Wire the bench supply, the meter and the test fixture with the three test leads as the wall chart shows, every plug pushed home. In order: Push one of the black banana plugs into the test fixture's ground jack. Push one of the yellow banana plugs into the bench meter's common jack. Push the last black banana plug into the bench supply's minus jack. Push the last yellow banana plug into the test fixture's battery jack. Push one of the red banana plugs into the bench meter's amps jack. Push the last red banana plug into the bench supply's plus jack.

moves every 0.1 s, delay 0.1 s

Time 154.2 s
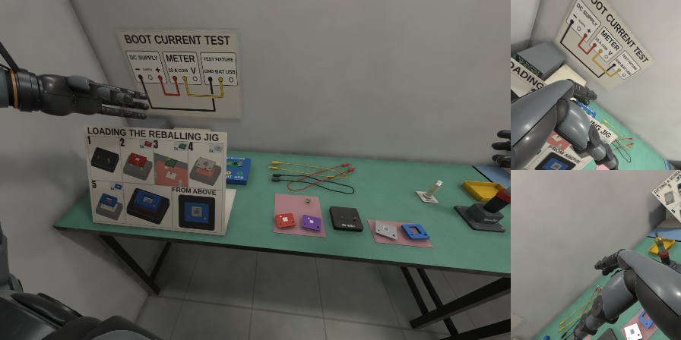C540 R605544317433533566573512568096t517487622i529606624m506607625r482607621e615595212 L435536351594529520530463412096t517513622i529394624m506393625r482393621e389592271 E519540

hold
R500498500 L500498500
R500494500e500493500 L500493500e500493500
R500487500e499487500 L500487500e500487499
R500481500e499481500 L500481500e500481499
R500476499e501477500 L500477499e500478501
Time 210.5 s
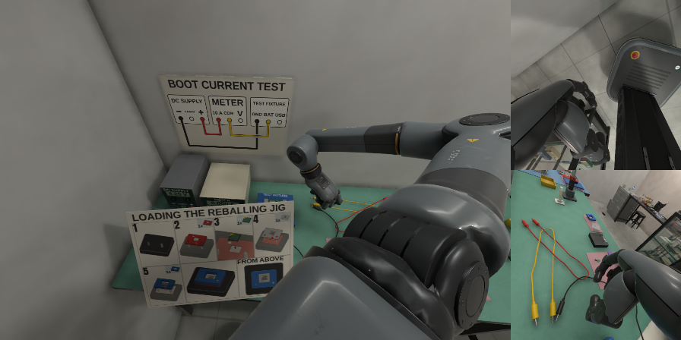C544 R559637353509598515567505426011t517527607i526566609m506544575r487541566e594549317 L449681200592540496539415537029t517485608i527423609m506456575r487460567e458603140 E457545

hold
hold
R499499500
hold
hold
hold
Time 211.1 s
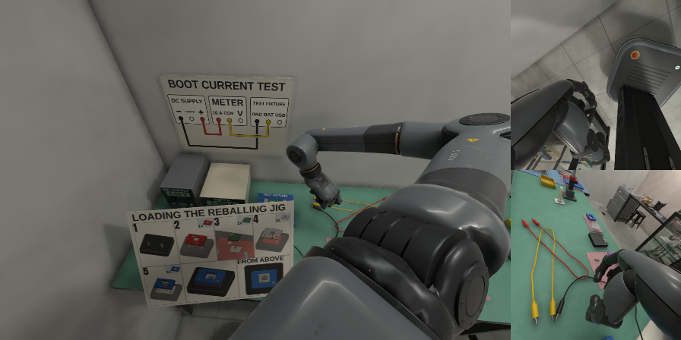C544 R558637353509598515567505426011t517527607i526566609m506544575r487541566e595549317 L449681200592540496538415537029t517485608i527423609m506456575r487460567e458603140 E457545

R502505503501494499500
R503510505502489498500
R503512507503485497500
R504513508503483497500
R505513509503482497500
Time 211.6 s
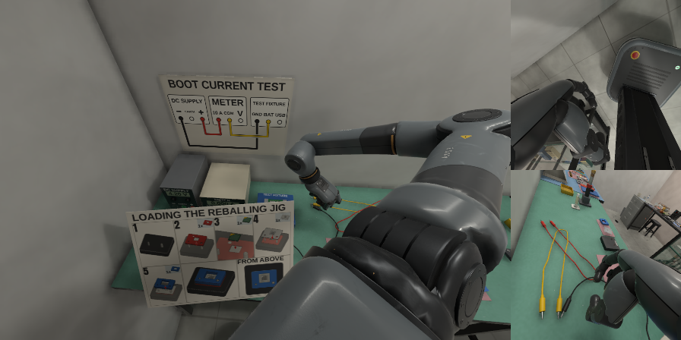C544 R560641355509598520580505440011t517527607i526566609m506544575r487541566e593549318 L449681200592540496538415537029t517485608i527423609m506456575r487460567e458603140 E457545

R505512508502482497500
R505512508502482497500
R504512509502482498500
R504511509502481498500
R505511508501481498500
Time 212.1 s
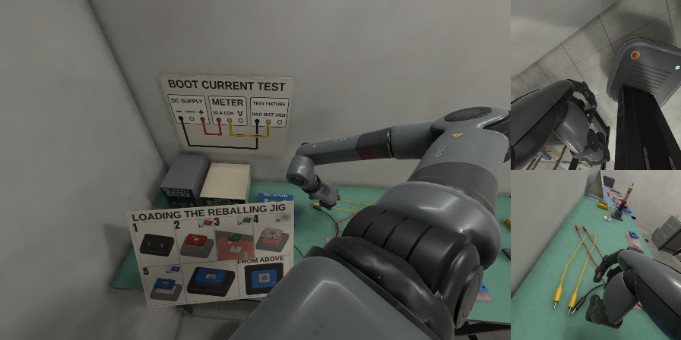C544 R562648360506596526596502471011t517527607i526566609m506544575r487541566e592548320 L449681200592540496538415537029t517485608i527423609m506456575r487460567e458603140 E457545

R505510507501482498500
R505509506501482498500
R505509505500482498500
R504508505500482499500
R504506503500482499500
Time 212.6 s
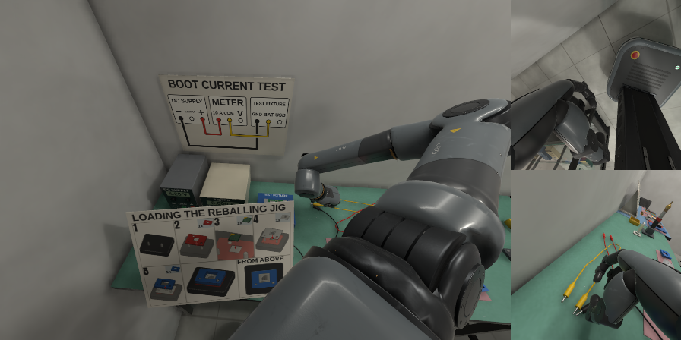C544 R565653364500596528600499506011t517527607i526566609m506544575r487541566e591545320 L449681200592540496538415537029t517485608i527423609m506456575r487460567e458603140 E457545

R504504502499481498500
R503503501499481498500
R502503501499482499500
R501502501498482499500
R500502500497482499500
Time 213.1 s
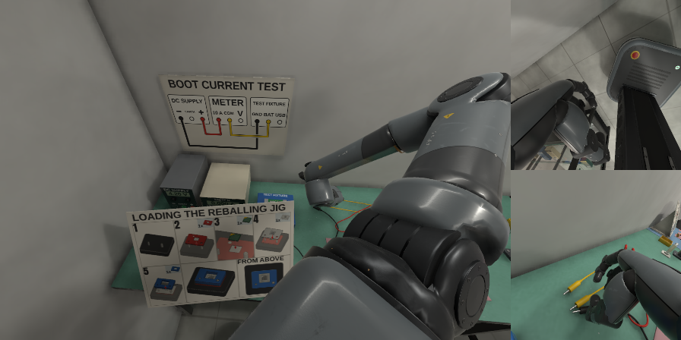C544 R566656365493596525591496540011t517527607i526566609m506544575r487541566e587537322 L449681200592540496538415537029t517485608i527423609m506456575r487460567e458603140 E457545

R499501500497482500500
R499500501497482500500
R499498501497482500500
R500498499496482499500
R500498498495483499500
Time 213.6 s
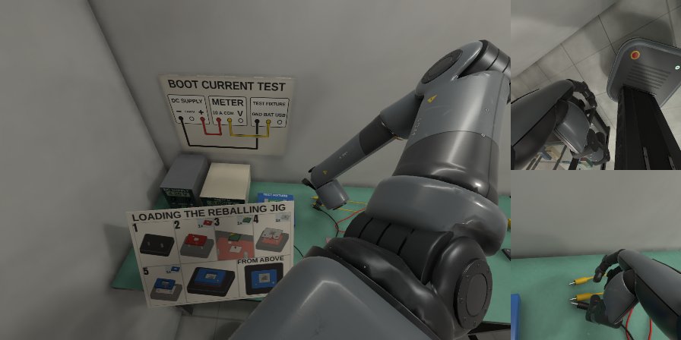C544 R565656365486598516572499570011t517527607i526566609m506544575r487541566e578528325 L449681200592540496538415537029t517485608i527423609m506456575r487460567e458603140 E457545

R500499496495484500500
R500500494495486500500
R500501492496489499500
R500501495498494499500
hold
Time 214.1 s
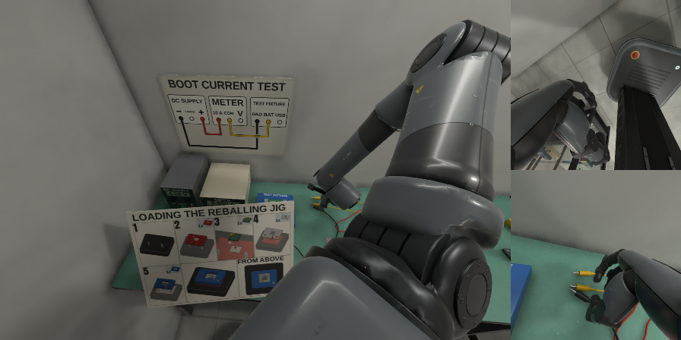C544 R565656362485599504552505586011t517527607i526566609m506544575r487541566e572522326 L449681200592540496538415537029t517485608i527423609m506456575r487460567e458603140 E457545

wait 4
R500500499
hold
hold
hold
R499499497499504501500t500494500i500505500
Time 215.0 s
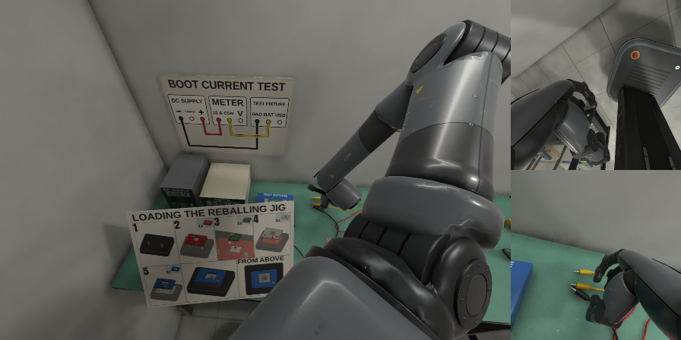C544 R565656361485599504551505586011t517527607i526566609m506544575r487541566e572522326 L449681200592540496538415537029t517485608i527423609m506456575r487460567e458603140 E457545

R497498493499508503500t500490501i501511500
R495497489499511504500t500487505i501515506e494496501
R494497487498514505500t500484512i501517513
R494498487498515505500t500482515i501514514
R494499488498513505500t500485510i501512508
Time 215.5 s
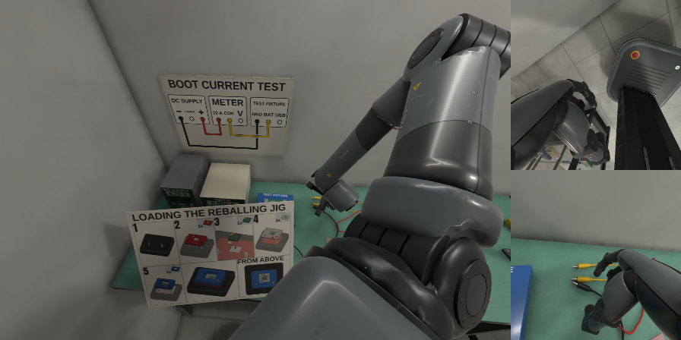C544 R563655356479598505567511574039t517510617i527586620m506544575r487541566e570520327 L449681200592540496538415537029t517485608i527423609m506456575r487460567e458603140 E457545

R497505492499509503500
R499511496
R499513498499501501500t500498500i500501500
R500512500
R500510500500500500500
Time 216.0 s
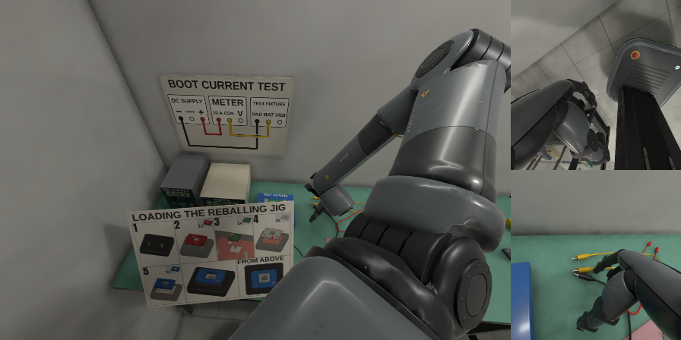C544 R561659353475597505574515566055t517498624i528595625m506544575r487541566e575525326 L449681200592540496539415537029t517485608i527423609m506456575r487460567e458603140 E457545

R499508499
R496504498
R495501497
R492501496
R491500495
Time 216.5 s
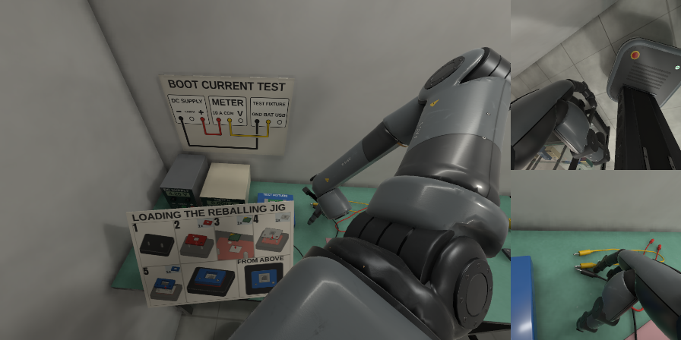C544 R560662352476597506574514566057t517497624i528596625m506544575r487541566e580530325 L449681200592540496538415537029t517485608i527423609m506456575r487460567e458603140 E457545

R490500493
R491500491
R492500489
R493500489
R493500488
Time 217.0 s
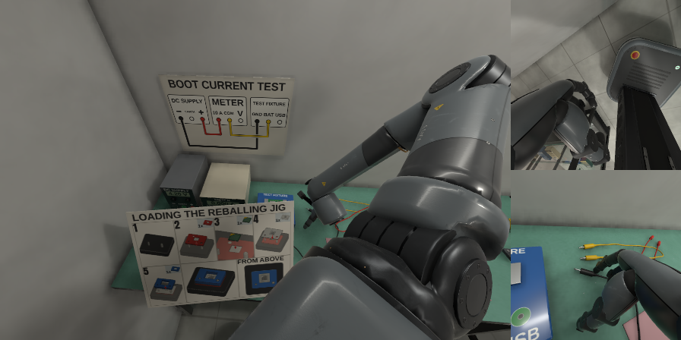C544 R555662348476597506574515566056t517497624i528596625m506544575r487541566e583532324 L449681200592540496538415537029t517485608i527423609m506456575r487460567e458603140 E457545

R493500488
R494500488
R495500488
R495500488
R496500491
